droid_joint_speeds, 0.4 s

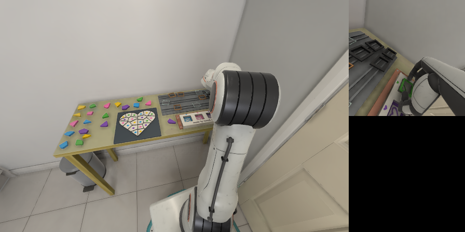R joints 29 13 106 -61 64 75, 497 -376 36, 0 0 -100, -13 -99 0, 24, tips 24 35 155, 23 99 157, 9 62 97, -14 59 87, -30 57 78. Torso joints 332. Base. Camera 18 127 603, 68 -25 -69, -34 -94 0

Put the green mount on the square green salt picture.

[0.00, 0.01, 0.01, -0.01, -0.03, 0.03, 0.85, 0.000, 0.000, 0.000, 0.000, 0.000, 0.000, 0.000, 0.000, 0.000, 0.000, 0.000, 0.000, 0.000, 0.000, 0.000, 0.000, 0.000, 0.000, 0.000]
